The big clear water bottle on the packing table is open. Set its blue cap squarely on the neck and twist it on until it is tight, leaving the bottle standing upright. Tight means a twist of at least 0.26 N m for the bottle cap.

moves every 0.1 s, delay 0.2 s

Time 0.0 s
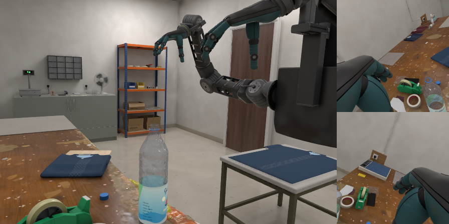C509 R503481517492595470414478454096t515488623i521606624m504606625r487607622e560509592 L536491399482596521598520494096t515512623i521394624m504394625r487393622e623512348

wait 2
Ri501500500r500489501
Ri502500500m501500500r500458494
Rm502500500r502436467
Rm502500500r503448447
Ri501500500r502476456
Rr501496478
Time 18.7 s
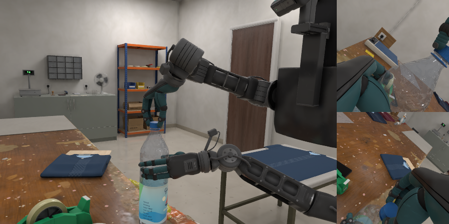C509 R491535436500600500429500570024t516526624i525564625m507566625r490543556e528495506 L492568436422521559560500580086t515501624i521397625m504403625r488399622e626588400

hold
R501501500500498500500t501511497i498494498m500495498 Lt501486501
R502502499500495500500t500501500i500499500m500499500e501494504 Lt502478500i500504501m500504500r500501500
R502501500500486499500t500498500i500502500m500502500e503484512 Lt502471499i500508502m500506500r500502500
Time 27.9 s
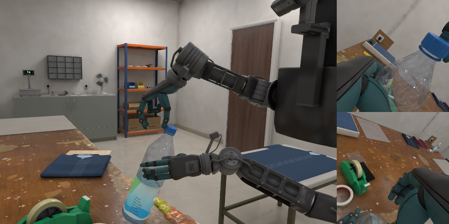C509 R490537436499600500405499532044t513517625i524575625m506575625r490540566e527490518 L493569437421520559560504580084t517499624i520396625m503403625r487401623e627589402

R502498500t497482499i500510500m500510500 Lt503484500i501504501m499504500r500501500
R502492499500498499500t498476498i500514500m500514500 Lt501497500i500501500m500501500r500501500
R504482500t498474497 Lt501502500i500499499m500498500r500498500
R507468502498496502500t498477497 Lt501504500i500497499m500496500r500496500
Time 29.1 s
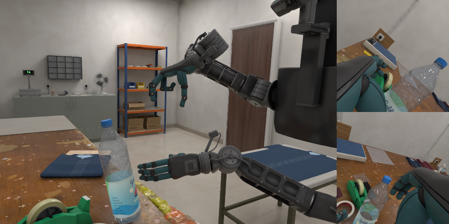C509 R501519444480597488403481513074t515500624i524589625m506589625r490540566e531485537 L493568437422520559561502579096t515528614i521372609m504380616r487378612e627589401

R519495515494490511500 L523493483
R514497511496493507500 L528493479e522503477
R508499506498496504500 L529492478e524502474
R503499502 L529492477
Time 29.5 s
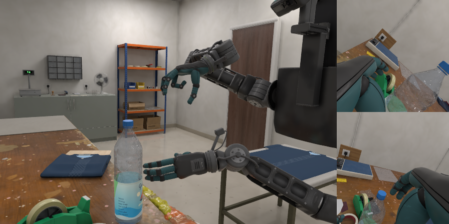C509 R509516450466591475406465500070t515504624i524589625m506589625r490540566e533488552 L498566432422521559561501579096t515528614i521379614m504378615r487378612e631589396

L528493478
R500500500500500500500 L527493479
L523494482
L517495488
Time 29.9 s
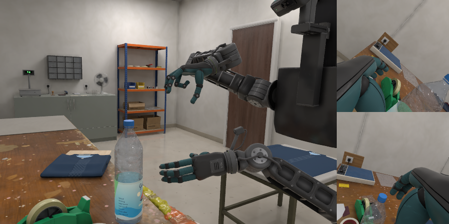C509 R511516451464589472408462497070t515504624i524589625m506589625r490540566e534490555 L510563423422521559561501580096t515528614i521379614m504378615r487378612e641590387

L510497493
hold
hold
hold
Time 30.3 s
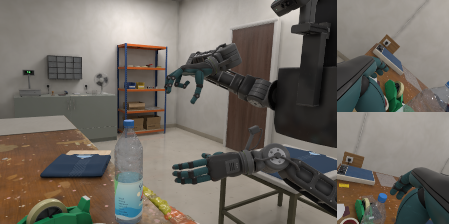C509 R511516451464589471408461497070t515504624i524589625m506589625r490540566e534490555 L518561418422521559561501579096t515528614i521379614m504378615r487378612e647590382

L495500502e495498499
L488501505e488497502
L475502509
L464502513
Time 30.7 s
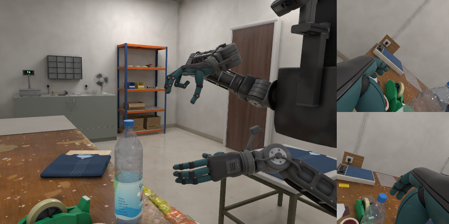C509 R511516451464589472408461497070t515504624i524589625m506589625r490540566e534490555 L517561418422521559561501579096t515528614i521379614m504378615r487378612e647590381

L456502516
L454503518
L453505520e461489523
L454507523e462487525
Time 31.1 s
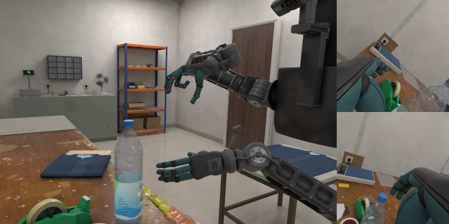C509 R511516451464589472408461497070t515504624i524589625m506589625r490540566e534490555 L504562423422521560561501579096t515528614i521379614m504378615r487378612e636588387

L456508526e463484523
L460509528e465479516
L466508525e468476507
L472507520e473477504
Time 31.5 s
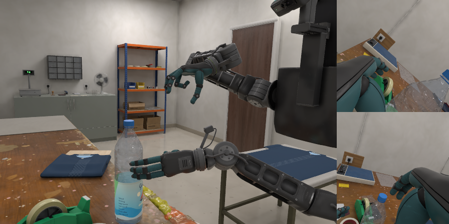C509 R511516451464589472408461497070t515504624i524589625m506589625r490540566e534490555 L486564432423521560561501579096t515528614i521379614m504378615r487378612e620583396

L480506514e480481502
L486504510e485484501
L491503506e490488499
L494502504e493492499
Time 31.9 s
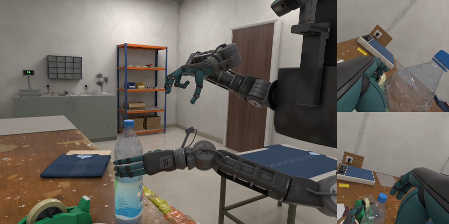C509 R511516451464589472408461497070t515504624i524589625m506589625r490540566e534490555 L474567441422521560561501579096t515528614i521379614m504378615r487378612e609574399

Le496496499
hold
hold
L500500500t500496502i500505503m500504503r500505504
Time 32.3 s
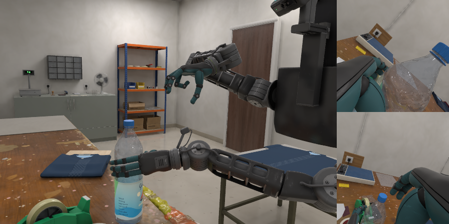C509 R511516451464589472408461497070t515504624i524589625m506589625r490540566e534490555 L472568443422521559561501579096t515528614i521379614m504378615r487378612e606571399

hold
Lt500496502i500504503m500505503r500505504
Lt500497502i500503502m500505503r500506504
Li500503503m500504504r500506503
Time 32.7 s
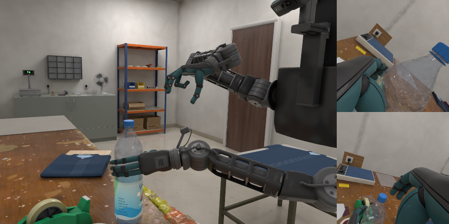C509 R511516451464589472408461497070t515504624i524589625m506589625r490540566e534490555 L472568443422521559561501579096t515525615i521383617m504382618r487382615e606571399

Lt500498502i500504503m500504503r500506503
Lt500497502i501504503m500505503r500506503
Lt500496502i501507504m500506503
Lt500496502i500506504m500505503r500504502
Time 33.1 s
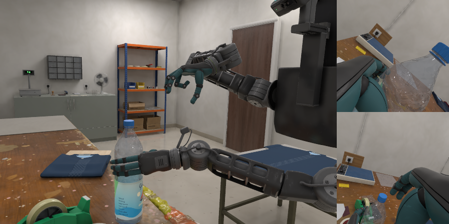C509 R511516451464589472408461497070t515504624i524589625m506589625r490540566e534490555 L472568443422521559561501579096t515522618i521387620m504386622r487389619e606571399

Li500507503m500505502r500504501
Lt500496502i500507502m500505501r500504501
Lt500496503i500501501m500505501r500506500
Lt500496502m500505500r500506500
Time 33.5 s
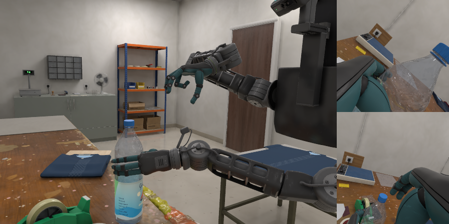C509 R511516451464589472408461497070t515504624i524589625m506589625r490540566e534490555 L472568443422521559561501579096t515518620i521395624m504393625r487394621e606571399

Lt500496502m500506500r500505500
Lt500495502m500505500r500505500
Li500498499m500506500r500506500
Lt500496501m500506500r500501500
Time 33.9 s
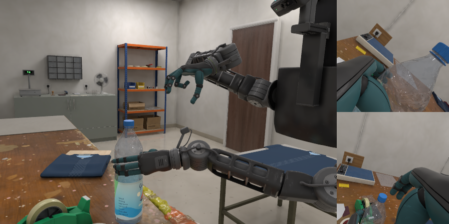C509 R511516451464589472408461497070t515504624i524589625m506589625r490540566e534490555 L472568443422521559561501579096t515513623i521394624m504400625r487401621e606571399

Lt500497501m500505500
Lt500496501m500500501r500500501
Lt500492502i500503501m500502500r500502500
Lt500486503i500507502m500505500
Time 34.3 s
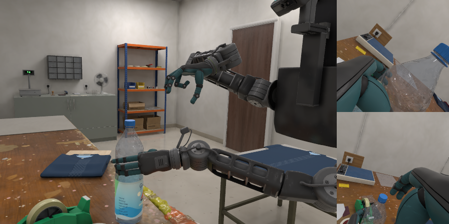C509 R511516451464589472408461497070t515504624i524589625m506589625r490540566e534490555 L472568443422521559561501579096t515509624i521393623m504404625r487402621e606571399

Lt500483503i500509503m500508500r500503500
Lm500509500r500504501
Lt500486501i500506502m500512500r500506501
Li499507502
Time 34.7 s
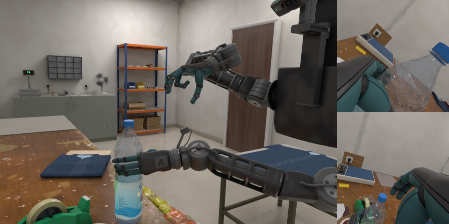C509 R511516451464589472408461497070t515504624i524589625m506589625r490540566e534490555 L472568443422521559561501579087t515502626i521398625m504403625r487402621e606571399

Lr501505500
hold
hold
R499500499501498499500t500507500i500489500m500489500 L500498500t500482501i500507502m500510499r500505500
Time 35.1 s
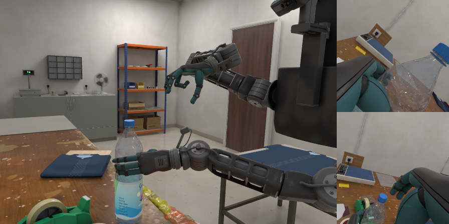C509 R511516451464589472408461497070t515504624i524589625m506589625r490540566e534490555 L471568443422521559561501579083t515501625i521400626m504405626r487405622e606571399

R496500498502496499500 L501495500t500481501e498495493
R492501496504493498500i500495500m500495500 L505493498501500500500t500479500i500509502m500512499e500495487
R490502494506490496500t500506500i500497500m500497500 L510493495t502479501i500510502r501505500e504498483
R487503491508487495500 L518495492e512504480
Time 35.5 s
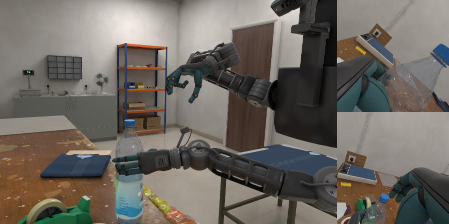C509 R510516451466590472408462493055t515510624i524580625m506580625r490540566e534490556 L472567443422521559561501579083t514501625i521399626m503406625r487405622e606570398

R486503491508485495500t500502500i500498500m500498500 L525496491i500507501m501510499r501506501e517509478
R486503491509485495500t500508500i499495500m500495499r500501499 L529498490e521511478
R486503490508486495500t500503500i500498500m500498500r500501500 L529500489e522511480
R486502490508486495500t500501500i500501500m500501500r500500501 L523501491i500504501r500505500e519509485
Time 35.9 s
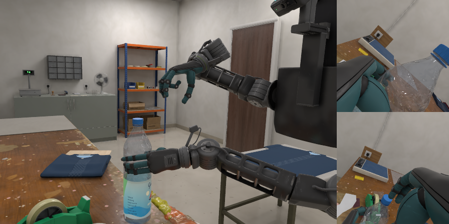C509 R505517448477594477408471473050t515514624i524578625m506578625r490540566e534491556 L480566440422521559561500579081t514501625i521403626m503407625r487406622e610571390

R485503490509485495500 L515503494e514507490
R485503490509485495500i500502500 L507504497e507504495
R485504490508486495500 L502504499
R485506489508486495500 L500502500
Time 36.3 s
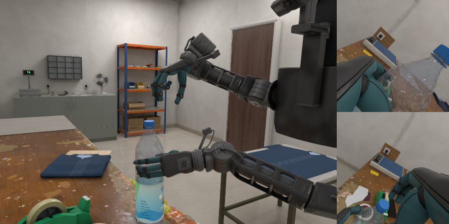C509 R500519444488598485414482452047t515516624i524578625m506578625r490540566e533492554 L488567436422521559561500579082t514501625i520402626m503407625r487406622e617575384

R483509489508486495500
R481514487508487495500e494499480
R481518488507489496500e493503480
R485517490504493498500e495503485
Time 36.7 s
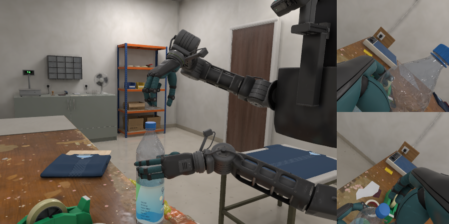C509 R494521440497600495425494435048t515516624i524578625m506579625r490540566e530492548 L489568436422521559561500579082t514501625i520402626m503407625r487406622e618576384

R490514494
R495508497
hold
hold
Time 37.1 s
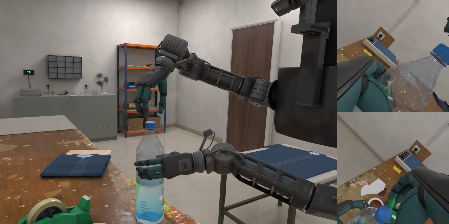C509 R489528437500600500430500428048t515516624i524578625m506579625r490540566e528493541 L489568436422521560561500579082t515501625i520402626m504407625r487406622e618576384

hold
R499503500 L500501500
R498507499
R498512499
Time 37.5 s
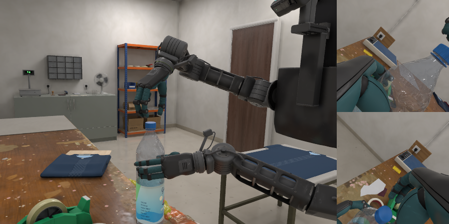C509 R489528437500600500430500428048t515516624i524578625m506579625r490540566e528494541 L489568436422521560561500579082t515501625i520402626m504407625r487406622e618576384

R499514499 L499502500
R499514499
R500513500
R500511500
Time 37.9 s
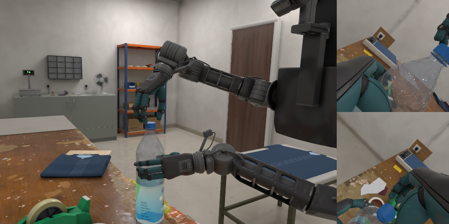C509 R488533436500600500430500428048t515516624i524578625m506579625r490540566e527495541 L489568436422520560561501579082t516501625i521402626m504407625r487406622e618576384

R500509500 Lt499479500i500504501r500506501
R500504500
hold
Lt498479501r500505500
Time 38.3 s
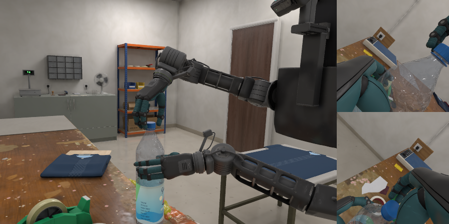C509 R488537436500600500430500428048t515516624i524578625m506579625r490540566e527497541 L488568436422521559561501579082t516501625i521402626m504407625r487407622e618576384

R500500500
hold
Rt500505500i500495500m500495500
R499500500
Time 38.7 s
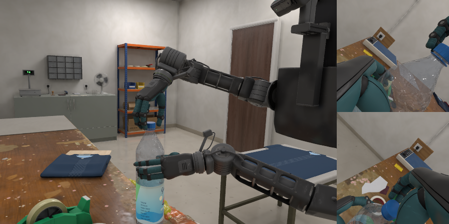C509 R488537436500600500430500428048t515516624i524578625m506579625r490540566e527497542 L488568436422521559561501579082t516501625i521402626m504407625r487407622e618576384

Ri500495500
Rt500504500i500495500m500495500
Ri500495500m500495500
Rt500503500i500495500
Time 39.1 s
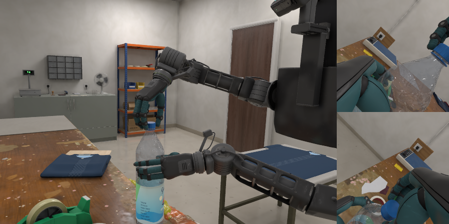C509 R488537436500600500430500428038t515520624i524573625m506574625r490540566e527497541 L488568436422521559561501579082t515501625i521401626m504407625r487407622e618576384

Rt500503500i500495500m500495500
Rt500503500i500499500m500495500
Rt500503500m501500500 L500501500
Rt500504500m500501500
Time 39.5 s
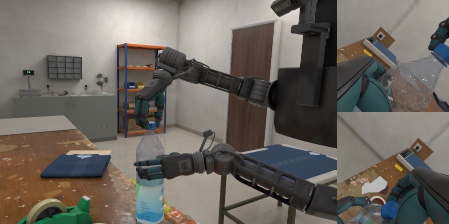C509 R488537436500600500430500428030t515524624i524568626m506569625r490540566e527497541 L489568436422520560561501579082t515501625i521402626m504407625r487407622e618576384

hold
Ri500497499m500496499r500500499
Rt500509497i499492498m500492497r500500497
Rt501517495i499489497m500488496
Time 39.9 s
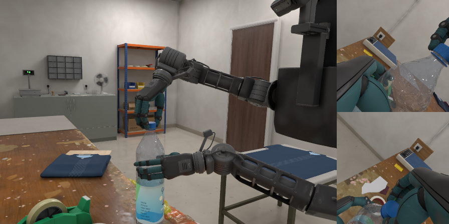C509 R488537436500600500430500428028t515526624i524569626m506569626r490540566e527497541 L489568436422520560561501579082t515501625i521402626m504407625r487407622e618576384

Rt502528490i498485496m499485494r500500497
R500499500500501500500t503529489i498485495m499485494r500500497
R500499500500506500500t503530489i498484495m499485494 Lt497479501i500503501m501510500
R500499500500513500500r500500497
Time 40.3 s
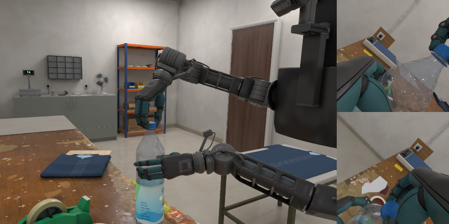C509 R488537436500600500430500429024t516527624i524567625m506567625r490540563e527497541 L489568436422520560561501579082t515501625i521402626m504407625r487407622e618576384

R500500500500520500500m500484494r500501497
R500500500500524500500e501488488
R500500500500526500500r500501497
R500500500500527500500t509530488
